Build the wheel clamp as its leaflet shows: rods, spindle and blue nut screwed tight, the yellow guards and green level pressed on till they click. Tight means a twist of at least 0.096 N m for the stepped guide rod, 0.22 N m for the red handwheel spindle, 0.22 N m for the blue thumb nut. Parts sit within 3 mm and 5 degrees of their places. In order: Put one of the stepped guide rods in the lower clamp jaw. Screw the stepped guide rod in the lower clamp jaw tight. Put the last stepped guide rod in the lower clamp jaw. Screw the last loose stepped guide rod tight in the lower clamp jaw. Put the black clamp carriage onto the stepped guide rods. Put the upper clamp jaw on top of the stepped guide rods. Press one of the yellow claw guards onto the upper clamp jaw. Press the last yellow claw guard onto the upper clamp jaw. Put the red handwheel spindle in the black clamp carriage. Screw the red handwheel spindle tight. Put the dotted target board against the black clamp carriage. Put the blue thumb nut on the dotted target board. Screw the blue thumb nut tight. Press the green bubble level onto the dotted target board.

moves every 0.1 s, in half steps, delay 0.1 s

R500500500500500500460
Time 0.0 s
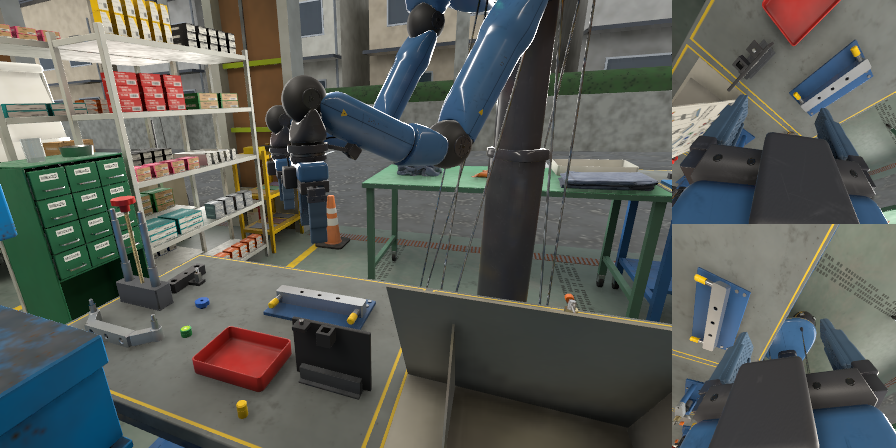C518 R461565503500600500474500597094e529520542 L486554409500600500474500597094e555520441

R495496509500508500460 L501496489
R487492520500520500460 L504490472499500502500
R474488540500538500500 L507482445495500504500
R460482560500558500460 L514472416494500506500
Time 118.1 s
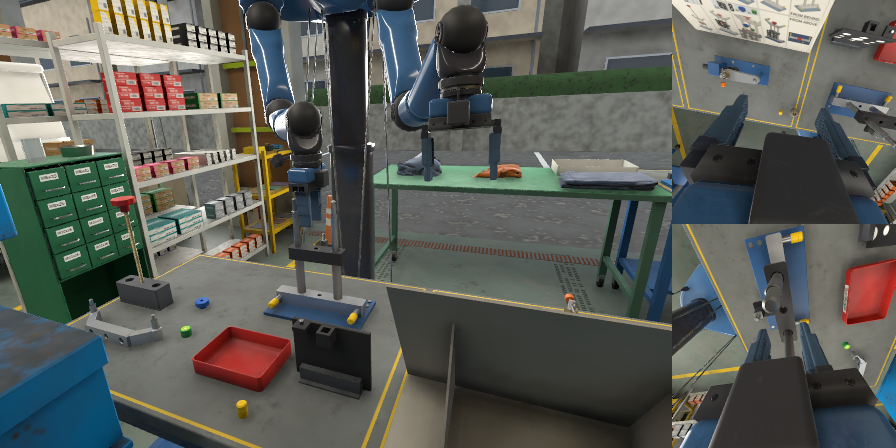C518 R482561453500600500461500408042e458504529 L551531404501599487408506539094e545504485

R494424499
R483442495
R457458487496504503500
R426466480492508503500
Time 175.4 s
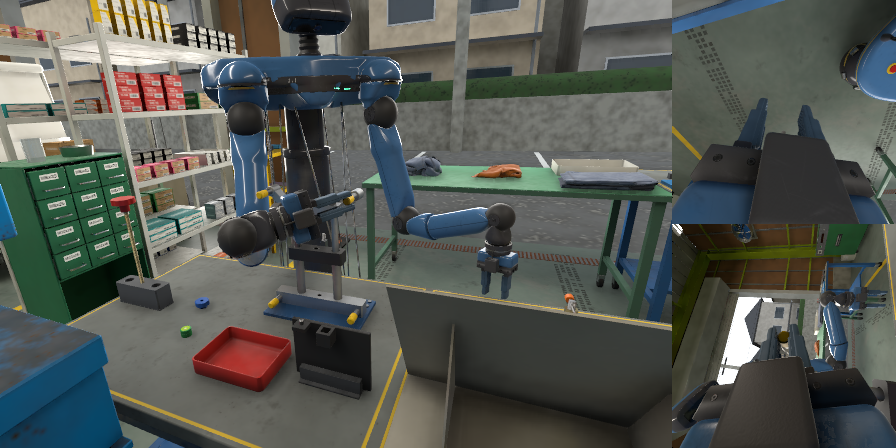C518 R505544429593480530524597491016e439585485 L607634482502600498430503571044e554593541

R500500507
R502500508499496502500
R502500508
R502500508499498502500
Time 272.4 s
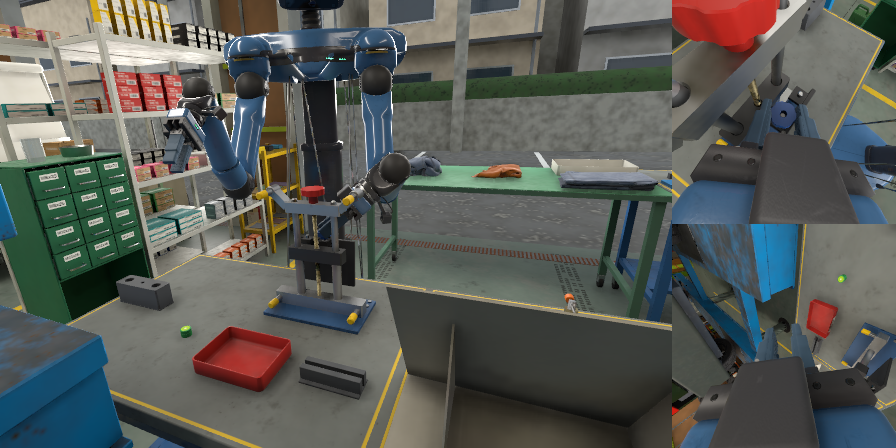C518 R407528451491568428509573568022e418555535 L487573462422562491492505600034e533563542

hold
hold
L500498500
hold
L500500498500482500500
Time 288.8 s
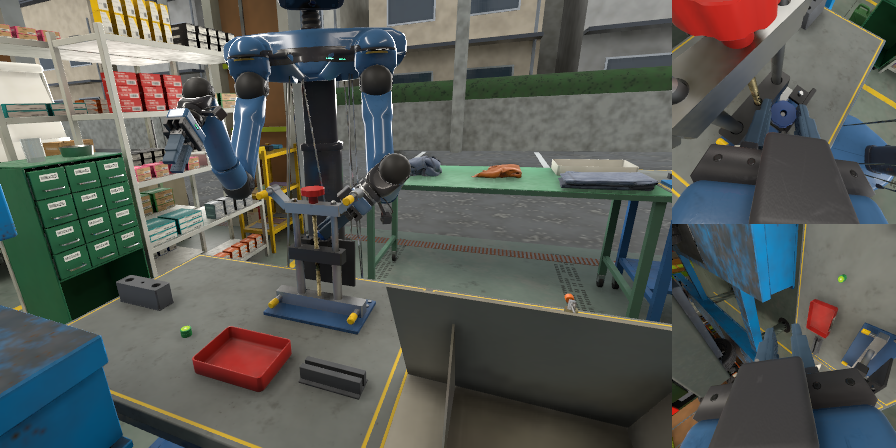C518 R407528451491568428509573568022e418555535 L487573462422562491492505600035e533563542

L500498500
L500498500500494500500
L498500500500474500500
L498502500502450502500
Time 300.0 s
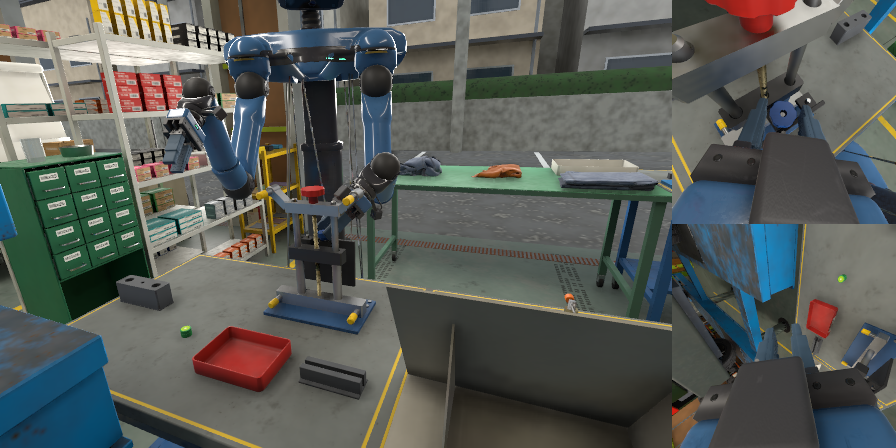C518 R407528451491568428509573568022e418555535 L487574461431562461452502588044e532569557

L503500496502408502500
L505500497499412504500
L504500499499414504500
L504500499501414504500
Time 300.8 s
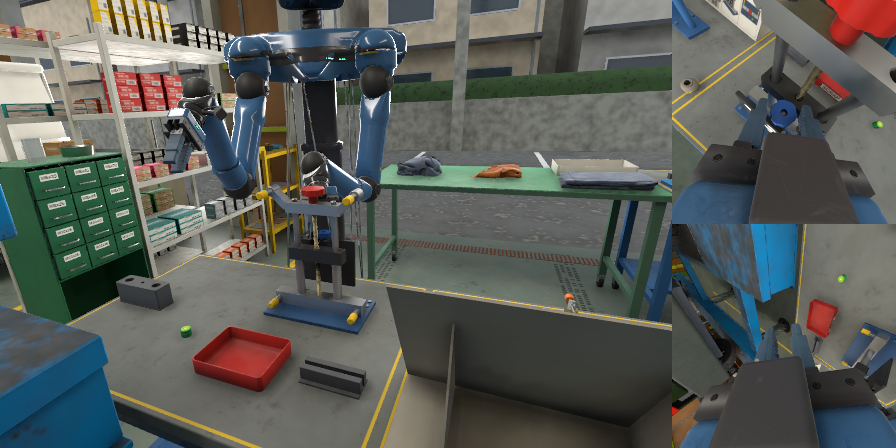C518 R407527451491568428509573568022e418555535 L489574461518562423403497475044e521570565

L504498503502440502460
L504498503500464500460
L502498502500488500460
hold
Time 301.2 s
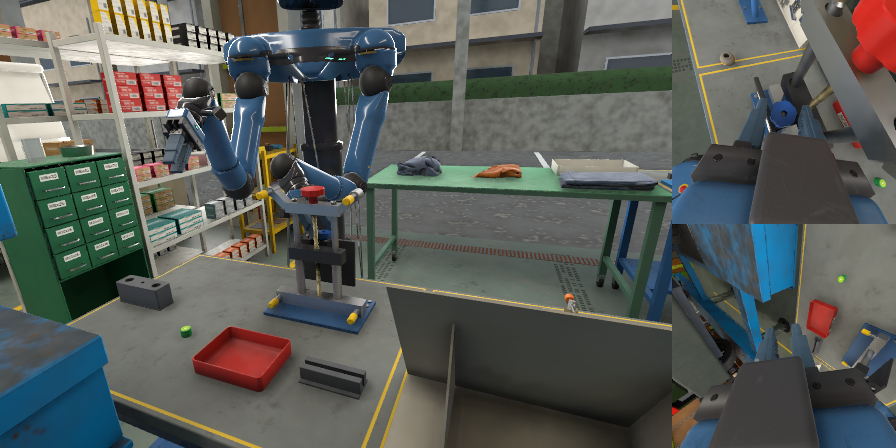C518 R407528451491568428509573568022e418555535 L489574461548562438423496436044e509565555

L502500500500500500460
L502500500500500500490
L502500500502504500490
L500500500500526498490
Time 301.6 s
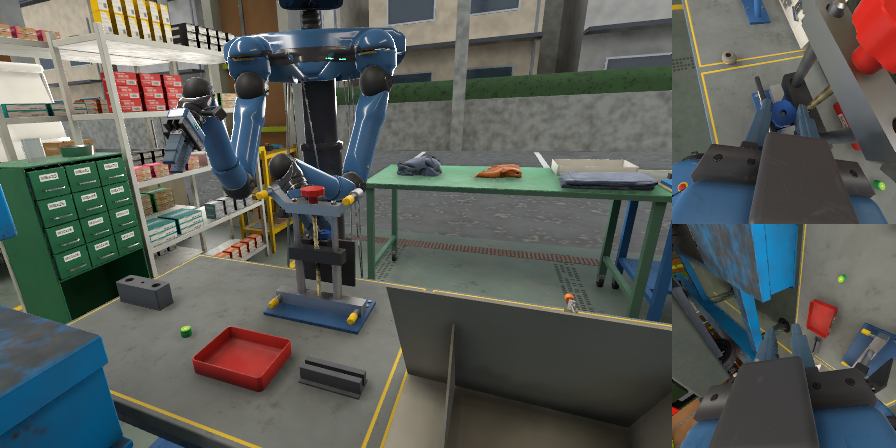C518 R407528451491568428509573568022e418555535 L489574461548562438424495436034e509565554

L500502500498550498500
L498502498500568498500
L498502498501578496500
L498504498499584496500
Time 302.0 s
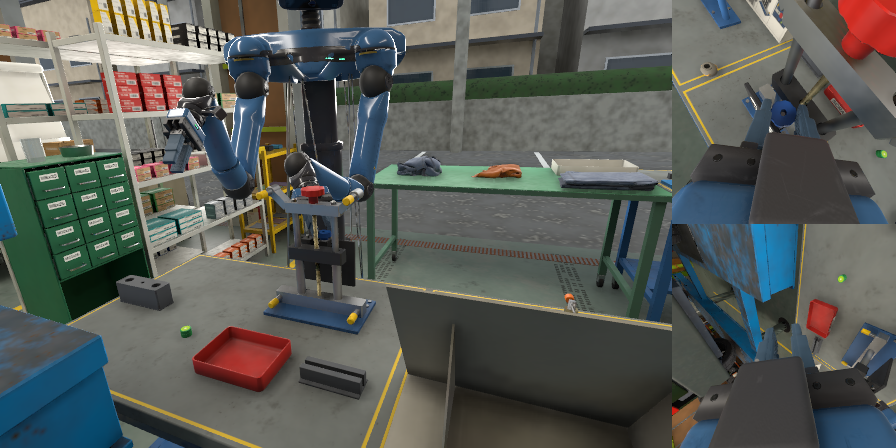C518 R407527451491568428509573568022e418555535 L489573461526562426407496464034e518569562

L496504499499586496500
L496504499501584496500
L496504501501582496500
L496504501499586496500
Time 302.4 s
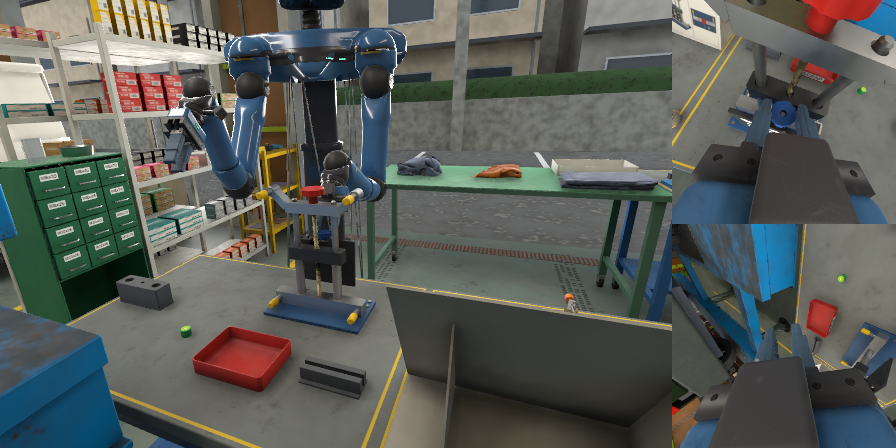C518 R407527452491568428509573568022e418555535 L488573461478561424404499528034e529572572

L495504503499592496500
L495504503499592496500
L495502503499588496500
L495502503499580496500
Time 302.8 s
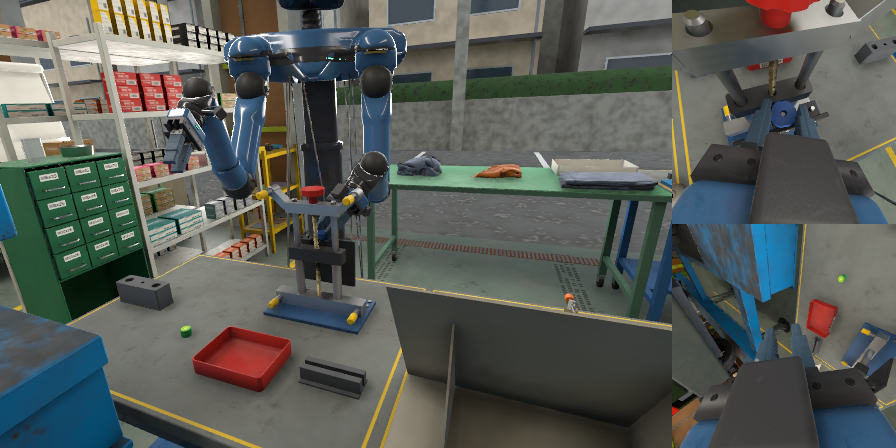C518 R407527451491568428509573568022e418555535 L487573461440561448435502576034e531570561

L497502504498568498500
L497502504498550498500
L497502504500526498500
hold
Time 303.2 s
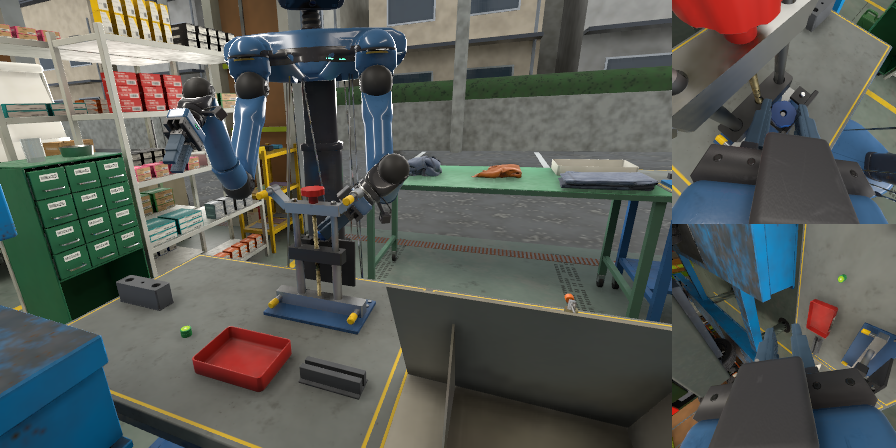C518 R407528451491568428509573568022e418555535 L487573462423562489489504599034e533564543

L498502502500500500500
hold
hold
L500500500
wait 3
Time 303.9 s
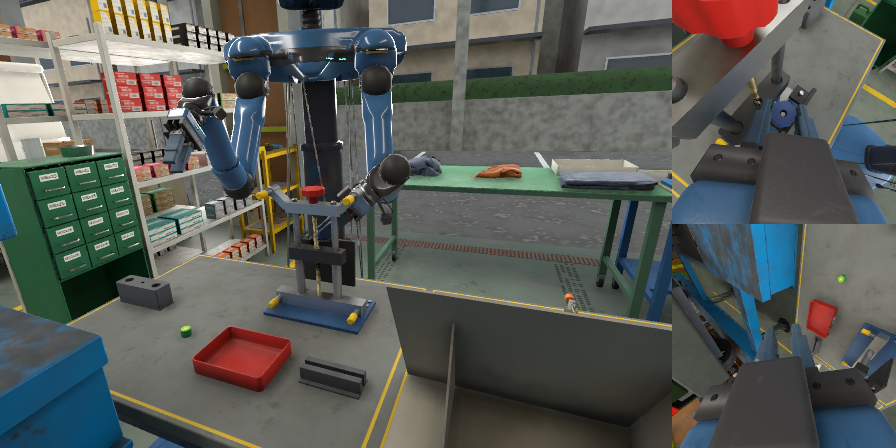C518 R407527451491568428509573568022e418555535 L487573462422562491492504600034e533563542

L500500500500500500514
L500500500500500500510
hold
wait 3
L498498502500492500500
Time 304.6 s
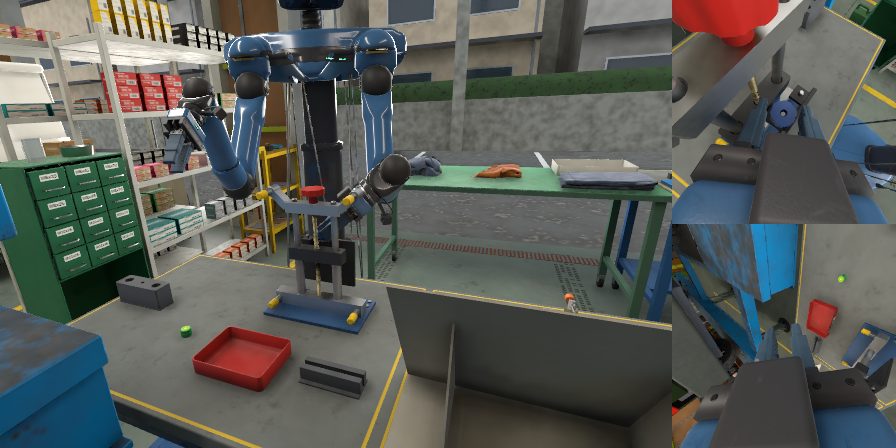C518 R407528451491568428509573568022e418555535 L487574462422562491492504600044e533563542

L498500500500470500500
L498502500502448502500
L500500500501430504500
L502500498501418504500
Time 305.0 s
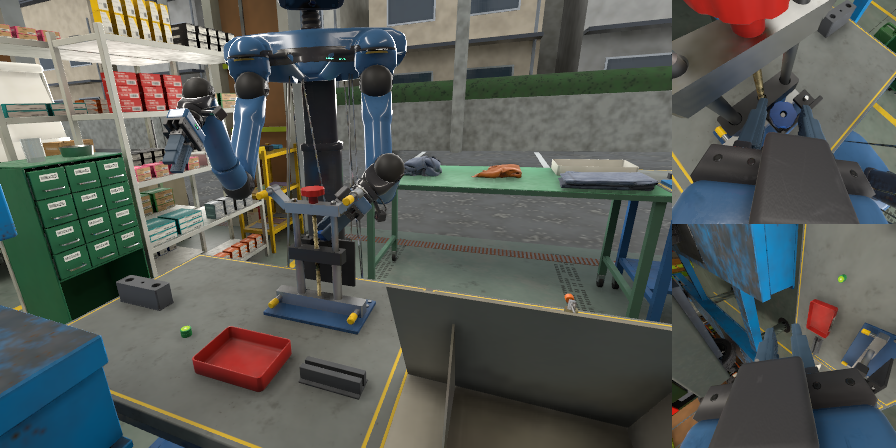C518 R407528451491568428509573568022e418555535 L487574461427562470465503594044e532567550

L503500496501412504500
L503500496501408504500
L505500497502410502500
L504500499502414502500
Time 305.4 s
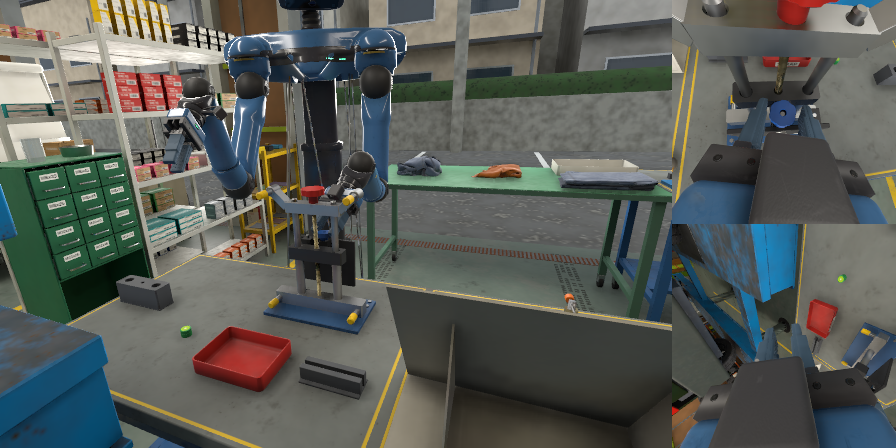C518 R407527451491568428509573568022e418555535 L487574461460561432414500551044e530572569

L504500499501414504500
L505500497501412504500
L506498499499412504500
L506498501500414502500
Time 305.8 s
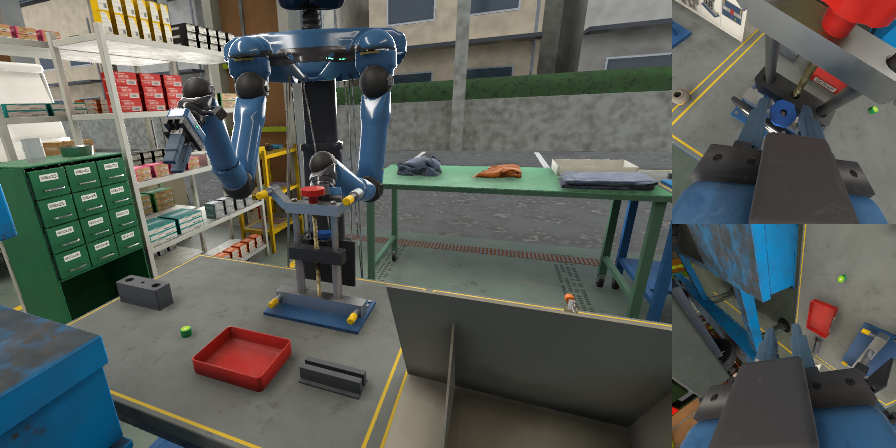C518 R407527451491568428509573568022e418555535 L488574460507561421401497489044e525571569

L506498501502422502500
L504498503502432502460
L502498502502454502460
L502498500502480502460
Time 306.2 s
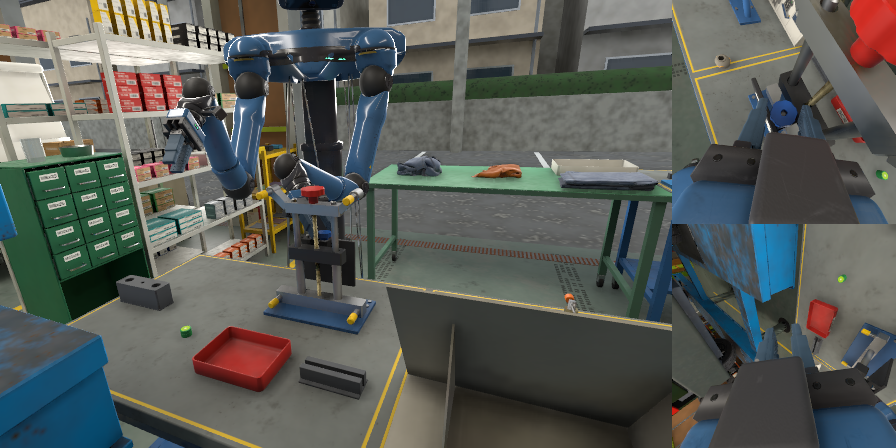C518 R407528451491568428509573568022e418555535 L489574461546562436421496439044e512566557

hold
L502500502500500500460
L502500502500500500490
L500500502500500500490
L500500500500516498490
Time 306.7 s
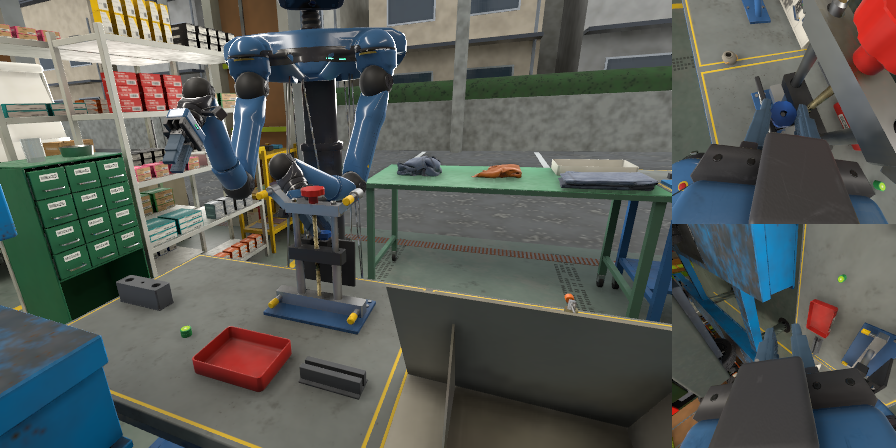C518 R407528451491568428509573568022e418555535 L489574461548563439424495435035e509565554

L500500500500542498500
L498502500498562498500
L498502500499574496500
L496502499501582496500
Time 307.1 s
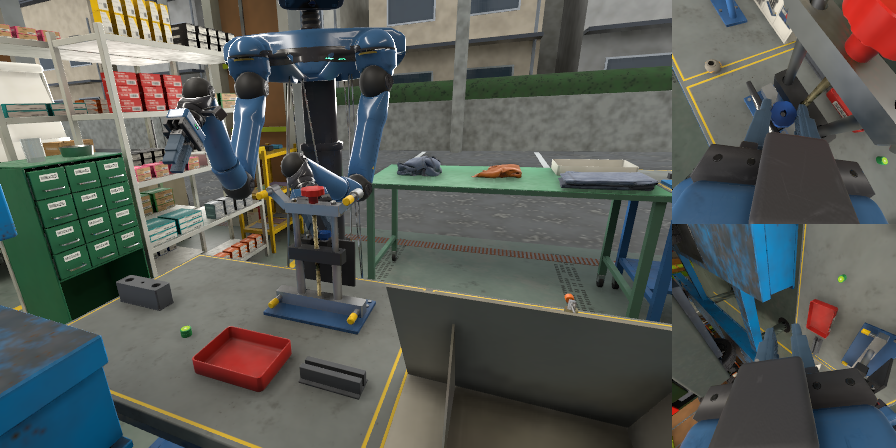C518 R407528451491568428509573568022e418555535 L489574461531562427409496458035e516569561

L496502499501586496500
L496502501499586496500
L496504501499584496500
L495504503499584496500
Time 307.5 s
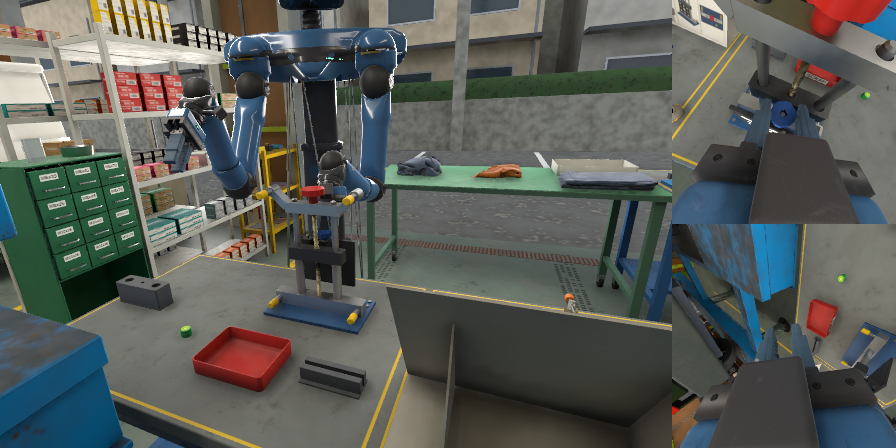C518 R407527451491568428509573568022e418555535 L488574460482561423402499522035e528572572

L495504503499588496500
L495504503499592496500
L495502505499590496500
L497502506499584496500
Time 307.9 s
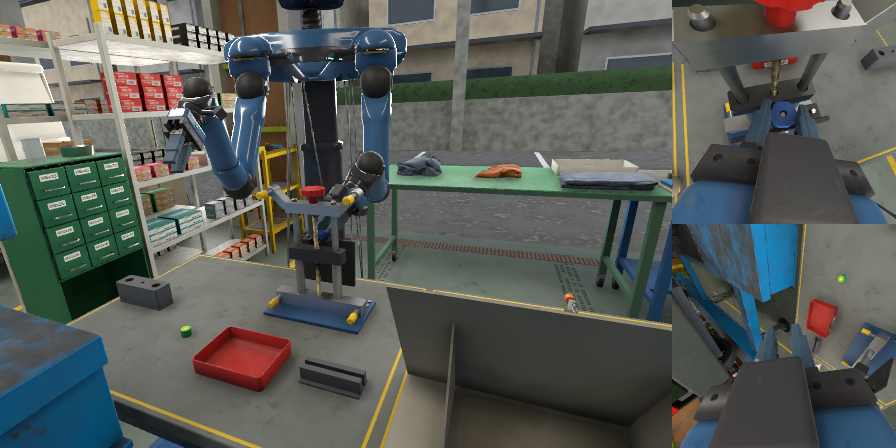C518 R407527451491568428509573568022e418555535 L487574461444561444430502571035e531571563

L497502506499574496500
L497502504498560498500
L499502504500534498500
L500502502500512500500
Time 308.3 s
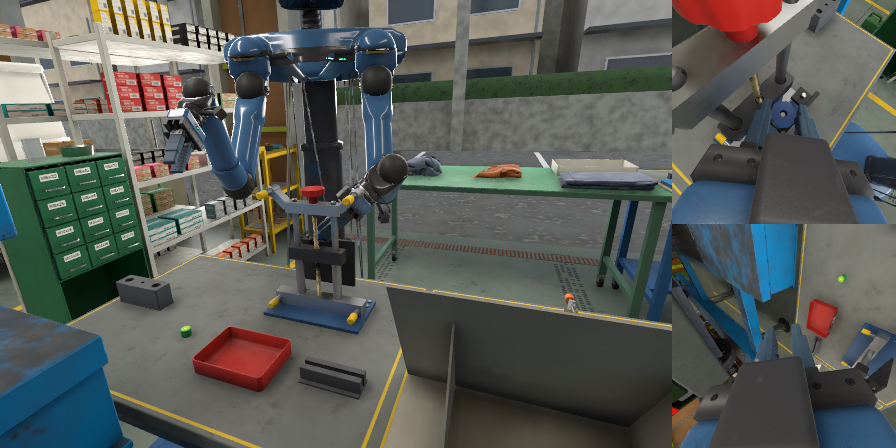C518 R407528451491568428509573568022e418555535 L487574462423562487487504599035e533564544

hold
hold
L500500500
hold
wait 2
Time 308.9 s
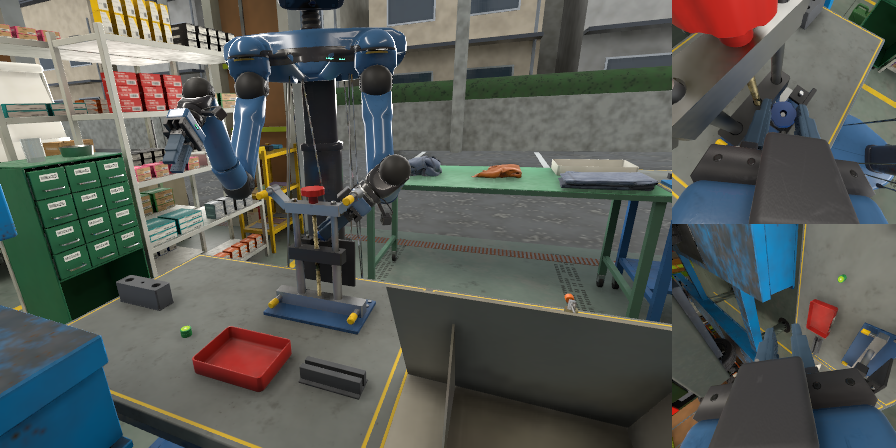C518 R407528451491568428509573568022e418555535 L487574462422562492493504600035e533563542

hold
hold
hold
hold
L500500500500500500514
L500500500500500500509
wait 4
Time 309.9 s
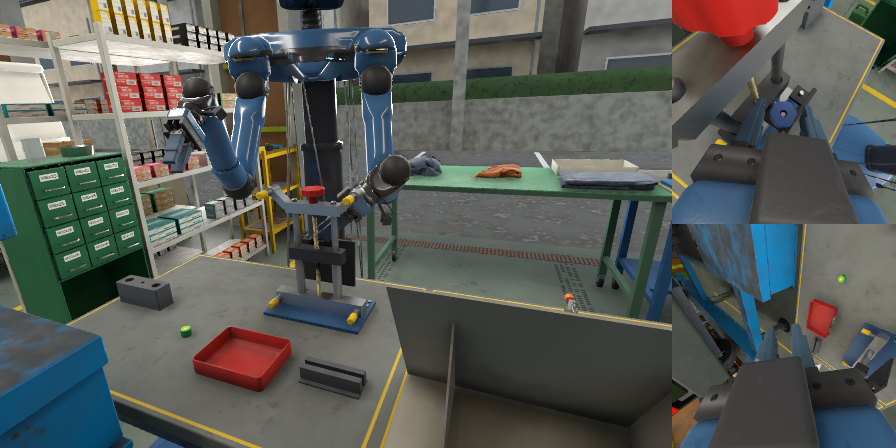C518 R407528451491568428509573568022e418555535 L487574462422562492493504600044e533563542

hold
L500498500500484500500
L500500500502460500500
L500502500502438502500
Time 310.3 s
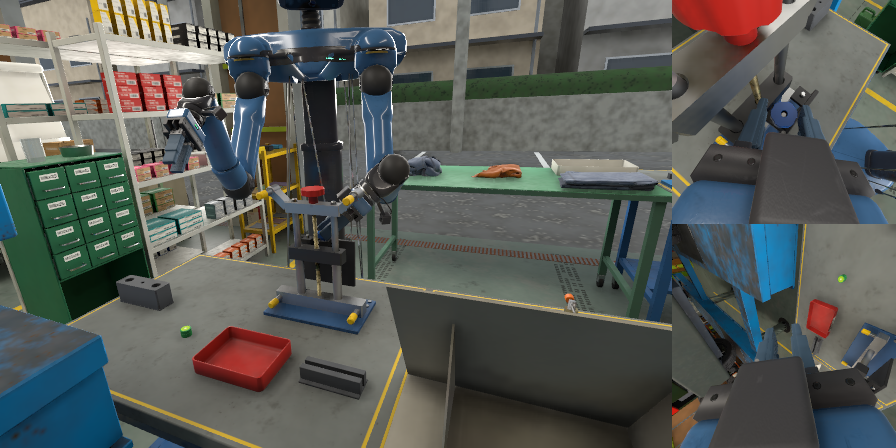C518 R407528451491568428509573568022e418555535 L487574461423562485484504599044e533564544

L500500498501424504500
L500500498501416504500
L503500496502408502500
L505500497502408502500
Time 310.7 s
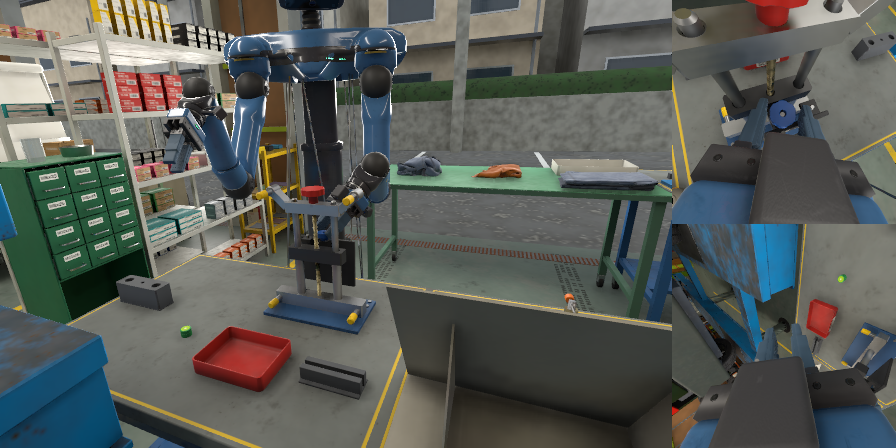C518 R407527451491568428509573568022e418555535 L487574461438561451438502579044e531571563

L505500497499412504500
L504500499499414504500
L504500499501414504500
L506498499501412504500
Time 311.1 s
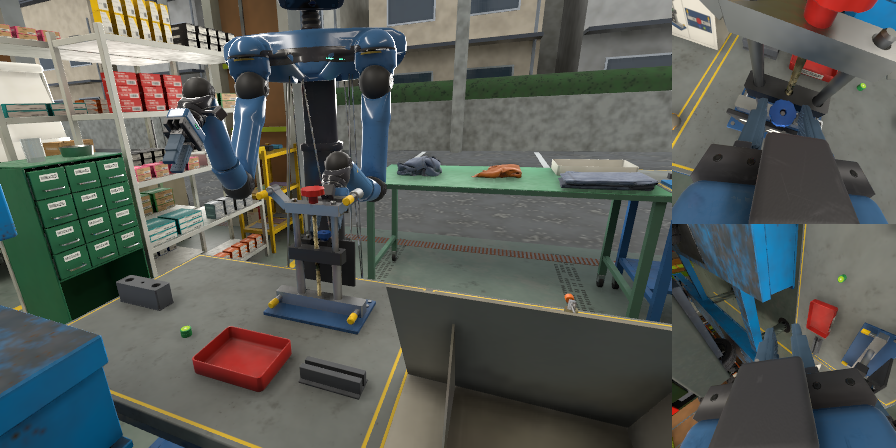C518 R407527451491568428509573568022e418555535 L488574461487561422401499515044e528572572

L506498499501414504500
L506498501501418504500
L506498501502426502500
L504498503502438502460
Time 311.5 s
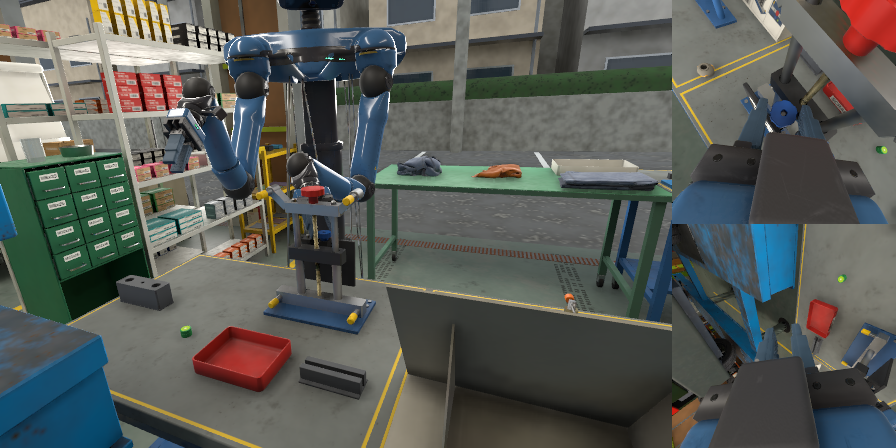C518 R407528451491568428509573568022e418555535 L489574461534562429411496454044e517569562

L502498502500464500460
L502498500500488500460
L502500500502498500465
L502500500500504500500
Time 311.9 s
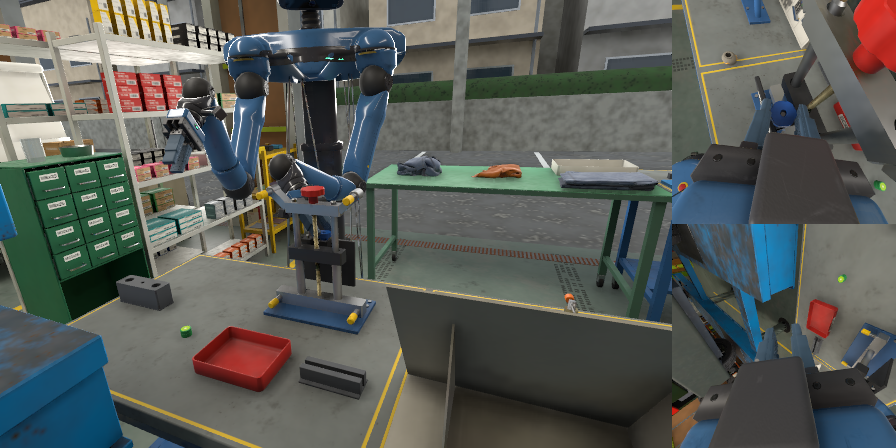C518 R407528451491568428509573568022e418555535 L489574461548562439424496435035e509565554

L500500500500526500500
L498500500500550498500
L498502498498568498500
L498502498499578496500
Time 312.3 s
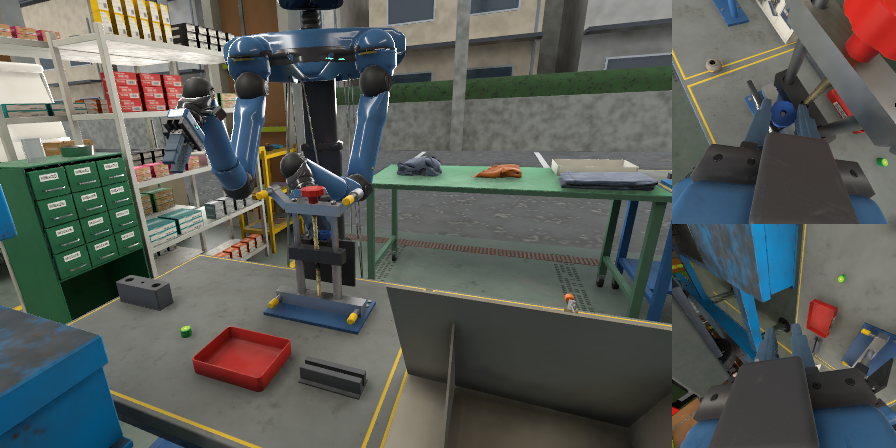C518 R407528451491568428509573568022e418555535 L489574461531562428410496457035e514568559

L496502499501582496500
L496502499501586496500
L496502501499586496500
L496504501499584496500
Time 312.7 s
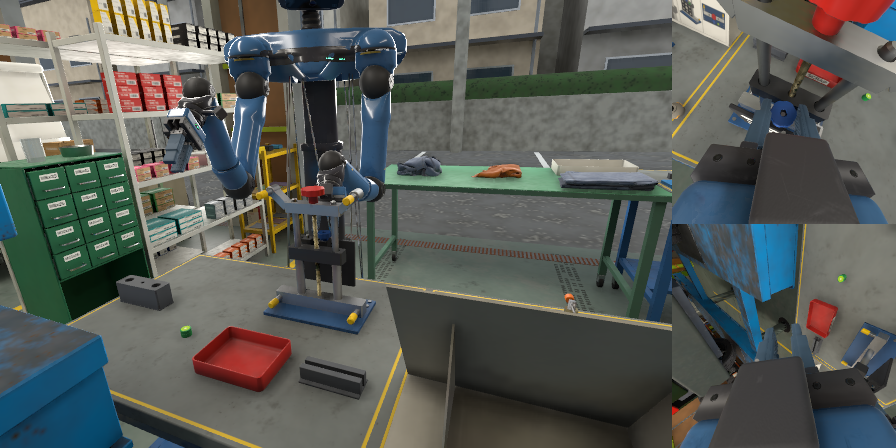C518 R407527451491568428509573568022e418555535 L488574460483561423402499520035e527572571

L496504501499584496500
L495504503499588496500
L495504503499590496500
L495502503499588496500
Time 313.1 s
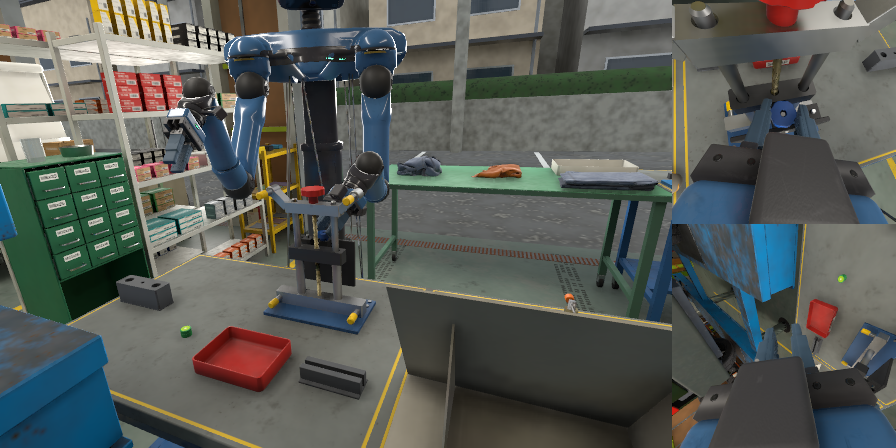C518 R407527451491568428509573568022e418555535 L487574461441561448435502576034e531571566

L497502506498580498500
L497502504498570498500
L497502504498552498500
L499502504500524498500
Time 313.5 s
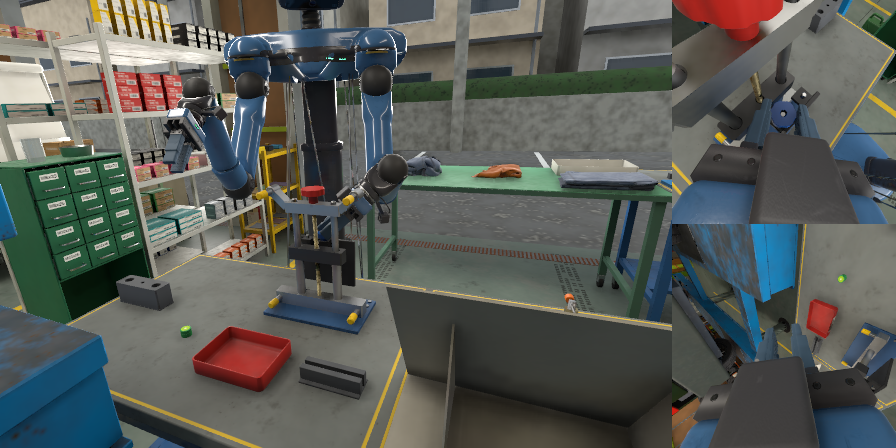C518 R407528451491568428509573568022e418555535 L487574462423562483482504598034e533565546

L500502502500506500500
hold
hold
L500498500
hold
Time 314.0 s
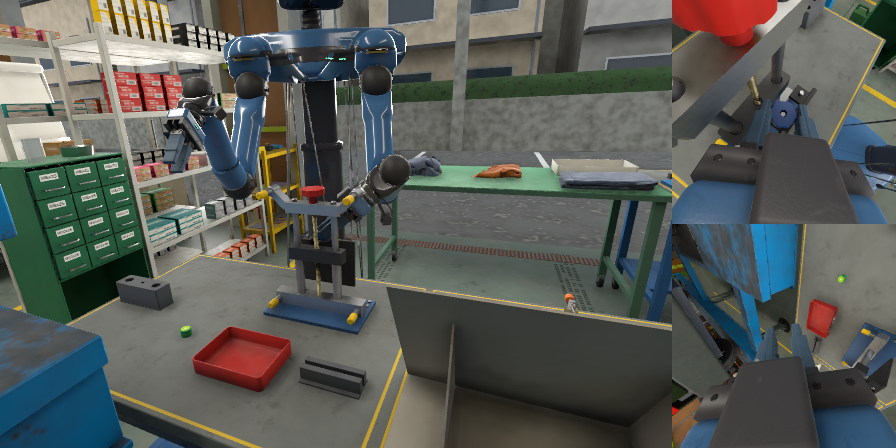C518 R407528451491568428509573568022e418555535 L487574462422562491492505600034e533563542

hold
hold
L500500502500500500514
L500500502500500500509
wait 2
L500498500500492500500
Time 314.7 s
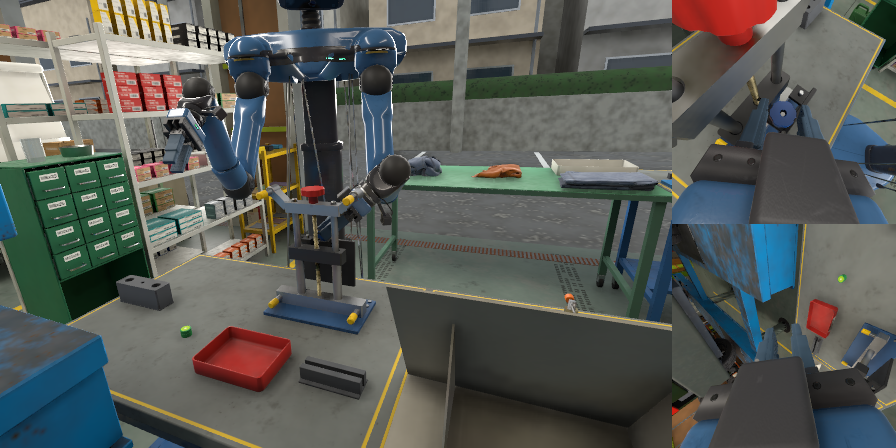C518 R407528451491568428509573568022e418555535 L487574462422562491493504600048e533563542

L500500498502470500500
L498502498502446502500
L498500498502430502500
L502500498502420502500
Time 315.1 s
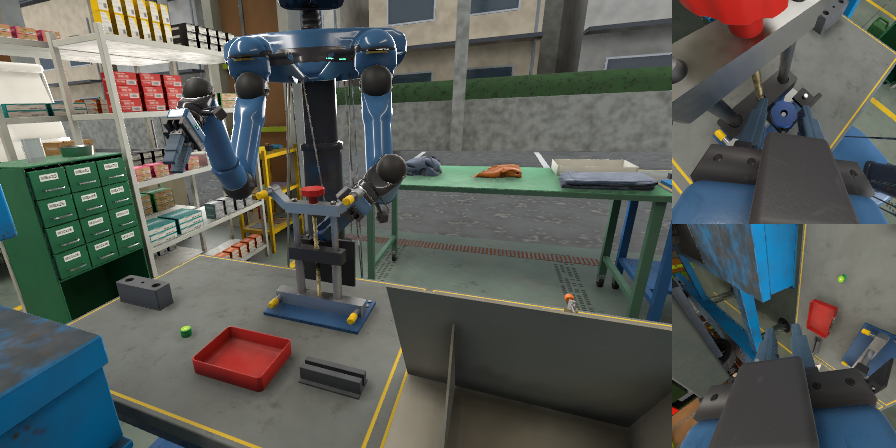C518 R407528451491569428509573568022e418555535 L487574461426562475471503596043e532567550

L502500498501410504500
L505500497501406504500
L505500497499410504500
L504500499499414504500
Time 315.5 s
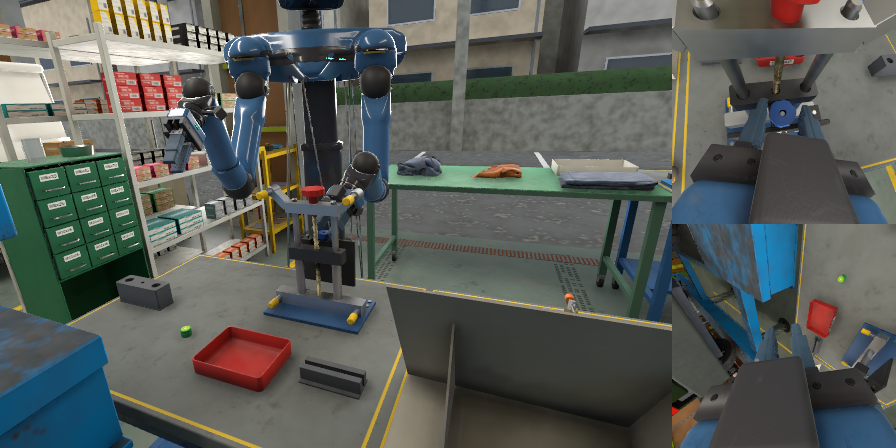C518 R407527451491568428509573568022e418555535 L487574461449562440424501565043e530572569

L504500499501416504500
L505498497501414504500
L506498499502412502500
L506498501502414502500
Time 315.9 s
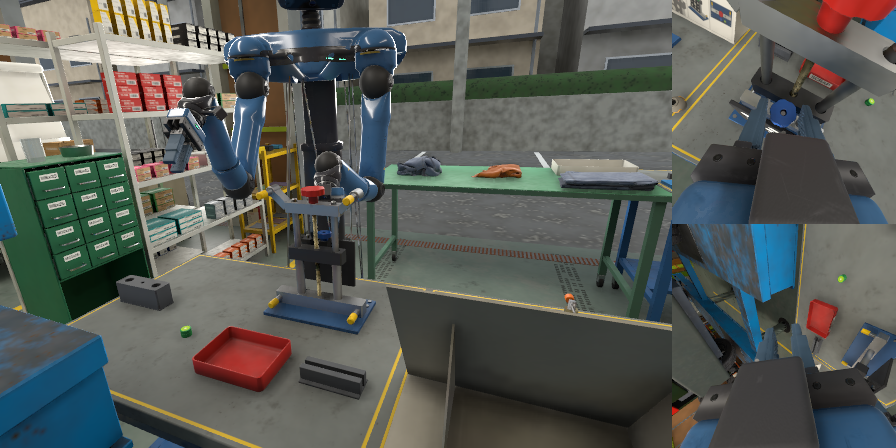C518 R407527451491568428509573568022e418555535 L488574460501561421400498498043e525571569

L506498501501422504500
L504498501502432502460
L504498503502454502460
L502498502500480500460
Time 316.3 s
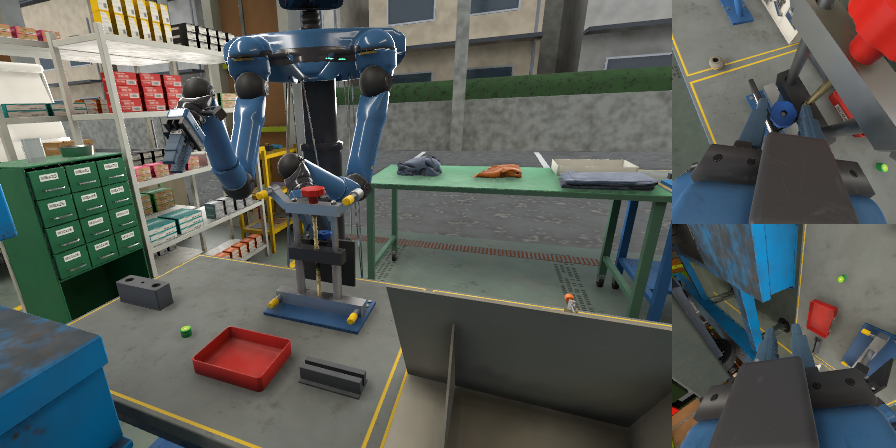C518 R407528451491568428509573568022e418555535 L489574461539562432415496448043e512566557

hold
hold
L502500500500500500465
hold
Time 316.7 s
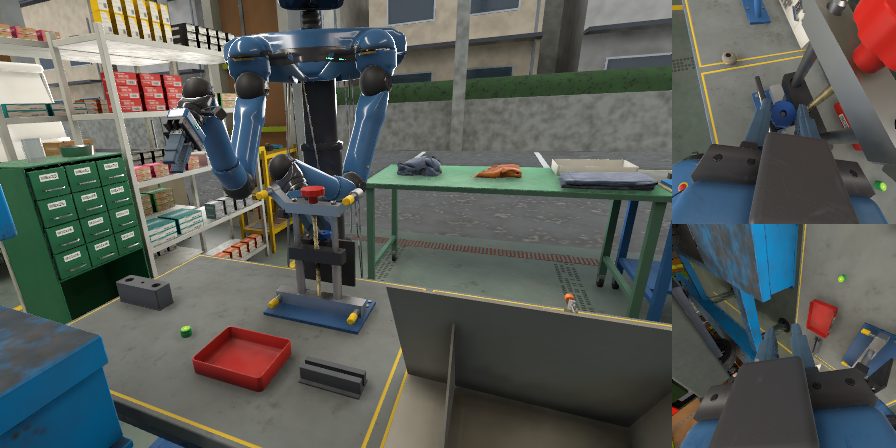C518 R407528451491568428509573568022e418555535 L489574461549562438424496436034e509565554

L500500500500516500500
L500502500500540500500
L498502498500562498500
L498502498500574498500
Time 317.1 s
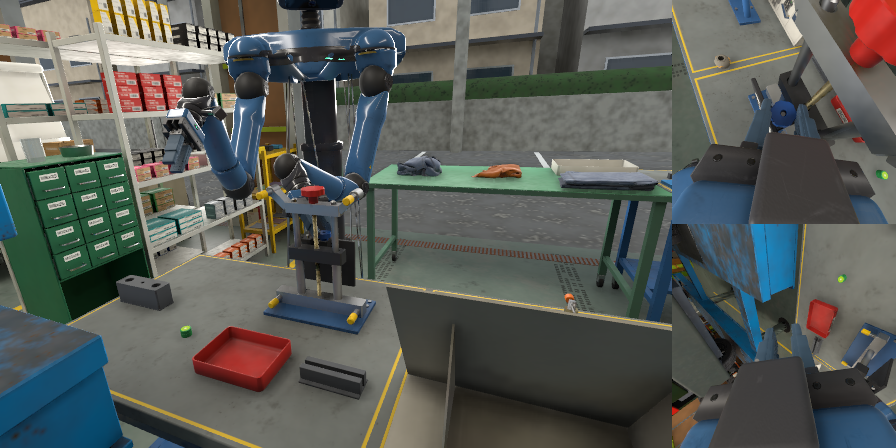C518 R407528451491568428509573568022e418555535 L489574461540562432415496447034e513567558

L496502497500582498500
L496504499501586496500
L496504499499586496500
L496504501499584496500
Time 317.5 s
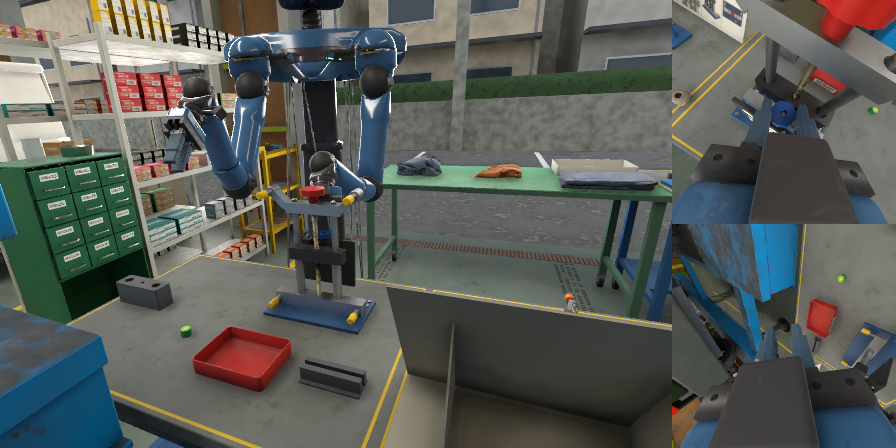C518 R407527452491568428509573568022e418555535 L488574460495561421400498506034e526572570

L496504501501582496500
L496504501501586496500
L495504503499592496500
L495504503499590496500
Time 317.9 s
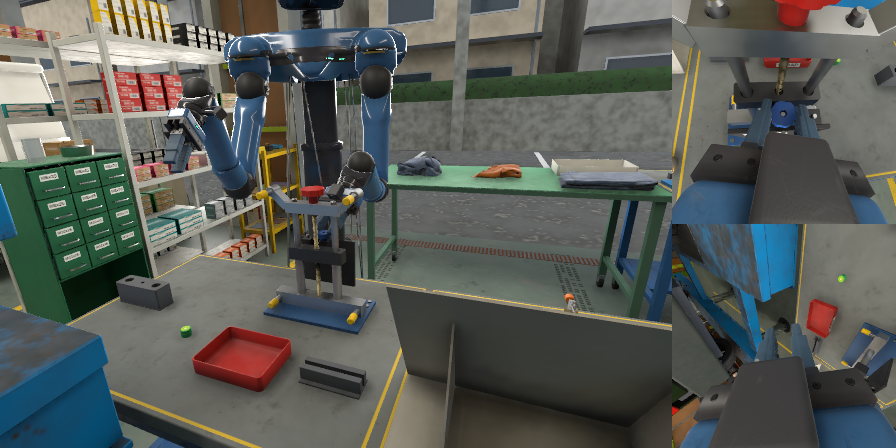C518 R407527451491568428509573568022e418555535 L487574461449561439424502565034e531572568

L495502503499584496500
L497502504498574498500
L497502504500560498500
L499502504500536498500
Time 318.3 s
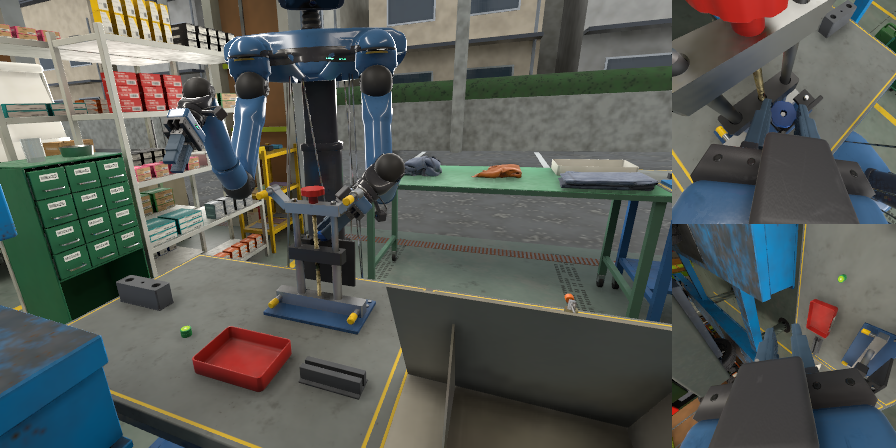C518 R407528451491568428509573568022e418555535 L487574461424562479477504597034e533566548

hold
hold
hold
L500498502500500500500
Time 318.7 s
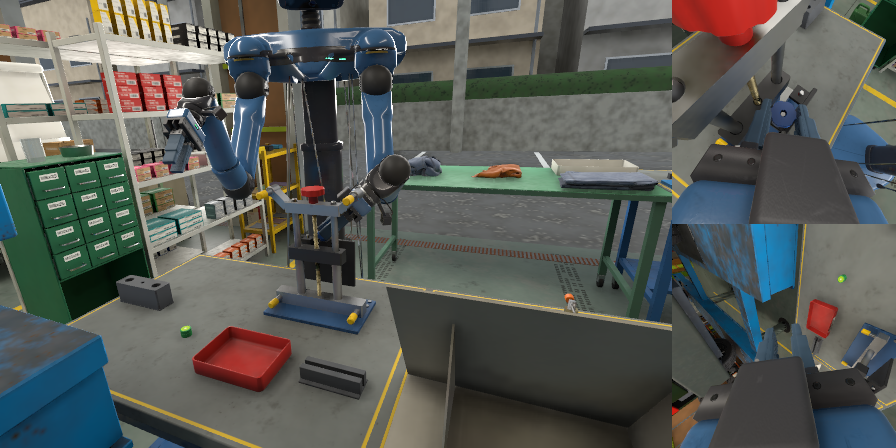C518 R407528451491568428509573568022e418555535 L487574462422562491492505600034e533563542

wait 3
L500498502500500500514
L500498502500500500510
hold
hold
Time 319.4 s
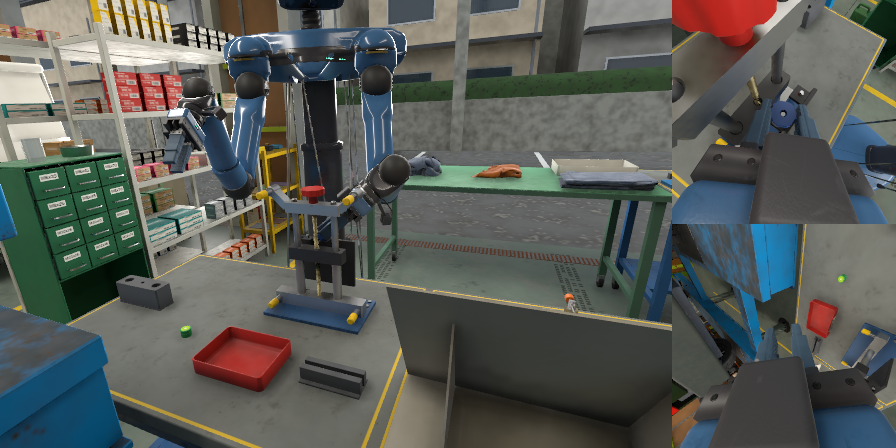C518 R407528451491568428509573568022e418555535 L487574462422562491492505600037e533563543

L500500500502490500500
L500502498502468502500
L498504498502446502500
L498502498502428502500
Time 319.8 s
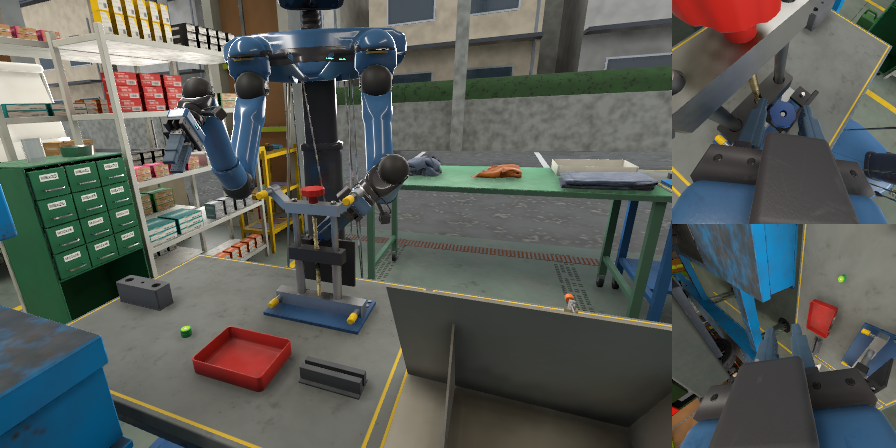C518 R407528451491568428509573568022e418555535 L487574462423562487486504599044e533565547

L503500496502418502500
L503498496501410504500
L505500497501408504500
L505500497499410504500
